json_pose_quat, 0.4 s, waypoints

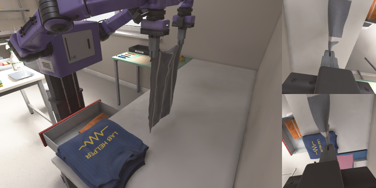R 597 -59 1241, 0 0 -100, 99 -12 0, 3. L 629 201 1241, 0 0 -100, -99 12 0, 3. Base. Camera 843 -617 1416, -41 76 -50, 88 48 0
{"right": {"position": [0.597, -0.059, 1.241], "rotation": [0.001, 0.750, 0.662, 0.000], "gripper": 0.003}, "left": {"position": [0.629, 0.201, 1.241], "rotation": [0.000, -0.662, 0.749, 0.002], "gripper": 0.003}, "base": [0.000, 0.000, 0.000]}

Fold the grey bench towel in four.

{"right": {"position": [0.598, -0.058, 1.242], "rotation": [0.001, 0.750, 0.662, -0.001], "gripper": 0.000}, "left": {"position": [0.630, 0.201, 1.242], "gripper": 0.001}}
